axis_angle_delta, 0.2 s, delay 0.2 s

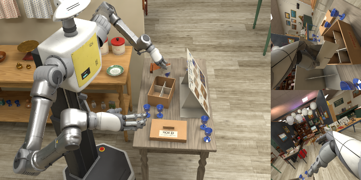R 530 -291 1410, 22 88 -43, 98 -17 14, 104, tips 9 -10 133, 25 112 135, 7 113 135, -11 113 131. L 336 533 996, 50 37 -78, -65 76 -5, 0, tips 18 -47 134, 18 -58 135, 7 -48 68, -11 -46 60. Base. Camera 948 -977 2238, -37 65 -66, 89 45 -6

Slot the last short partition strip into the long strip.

right position: 0.0 0.0 0.0; rotation: 0.97 0.25 0.06 0.1
left position: 2.1 -6.3 -1.2; rotation: 0.00 -0.03 -1.00 17.9; thumb: 0.4 -3.8 -2.2; index: 0.9 3.9 -2.5; middle: 0.0 0.1 0.0; ring: 0.0 0.0 0.0
base: 0.0 0.0 0.0
